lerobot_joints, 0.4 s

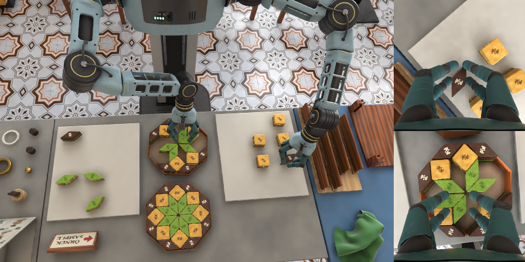R joints 83 10 -113 106 -127 77 25, 403 15 826, 38 -5 -92, -12 -99 0, 35, tips 19 -26 131, 19 25 131, -19 26 131, -19 -27 131. L joints 89 70 -119 85 -73 39 -124, 517 394 817, 30 -24 -92, -63 -78 0, 6, tips 19 13 128, 19 -9 127, -19 -21 131, -19 20 131. Torso joints 704. Base. Camera 823 -18 1808, -40 8 -91, 7 100 6
{"right_j1.pos": 82.8, "right_j2.pos": 9.9, "right_j3.pos": -113.3, "right_j4.pos": 106.4, "right_j5.pos": -127.0, "right_j6.pos": 77.1, "right_j7.pos": 24.5, "right_grip.pos": 31, "right_thumb_x.pos": 18.6, "right_thumb_y.pos": -25.6, "right_thumb_z.pos": 131.1, "right_index_x.pos": 18.6, "right_index_y.pos": 25.2, "right_index_z.pos": 130.9, "right_middle_x.pos": -18.6, "right_middle_y.pos": 26.4, "right_middle_z.pos": 131.1, "right_ring_x.pos": -18.6, "right_ring_y.pos": -27.0, "right_ring_z.pos": 131.4, "left_j1.pos": 88.7, "left_j2.pos": 69.9, "left_j3.pos": -119.4, "left_j4.pos": 85.1, "left_j5.pos": -73.2, "left_j6.pos": 39.2, "left_j7.pos": -124.0, "left_grip.pos": 5, "left_thumb_x.pos": 18.6, "left_thumb_y.pos": 12.8, "left_thumb_z.pos": 128.3, "left_index_x.pos": 18.6, "left_index_y.pos": -9.3, "left_index_z.pos": 126.9, "left_middle_x.pos": -18.6, "left_middle_y.pos": -21.1, "left_middle_z.pos": 130.8, "left_ring_x.pos": -18.6, "left_ring_y.pos": 19.7, "left_ring_z.pos": 130.6, "t1.pos": 704.1, "forward.pos": 0.0, "left.pos": 0.0, "turn_left.pos": 0.0}

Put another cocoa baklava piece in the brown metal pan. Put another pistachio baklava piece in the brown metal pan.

{"right_j1.pos": 85.5, "right_j2.pos": 16.4, "right_j3.pos": -112.4, "right_j4.pos": 108.8, "right_j5.pos": -125.1, "right_j6.pos": 76.3, "right_j7.pos": 21.6, "right_grip.pos": 32, "right_thumb_x.pos": 18.6, "right_thumb_y.pos": -25.4, "right_thumb_z.pos": 131.4, "right_index_x.pos": 18.6, "right_index_y.pos": 25.8, "right_index_z.pos": 131.0, "right_middle_x.pos": -18.6, "right_middle_y.pos": 26.1, "right_middle_z.pos": 131.1, "right_ring_x.pos": -18.6, "right_ring_y.pos": -26.0, "right_ring_z.pos": 131.4, "left_j1.pos": 95.0, "left_j2.pos": 73.8, "left_j3.pos": -120.8, "left_j4.pos": 97.8, "left_j5.pos": -88.4, "left_j6.pos": 41.3, "left_j7.pos": -99.4, "left_grip.pos": 5, "left_thumb_x.pos": 18.6, "left_thumb_y.pos": 12.2, "left_thumb_z.pos": 128.1, "left_index_x.pos": 18.6, "left_index_y.pos": -8.7, "left_index_z.pos": 127.5, "left_middle_x.pos": -18.6, "left_middle_y.pos": -8.5, "left_middle_z.pos": 126.6, "left_ring_x.pos": -18.6, "left_ring_y.pos": 7.5, "left_ring_z.pos": 126.1, "t1.pos": 704.2, "forward.pos": 0.1, "left.pos": -0.1, "turn_left.pos": 0.0}
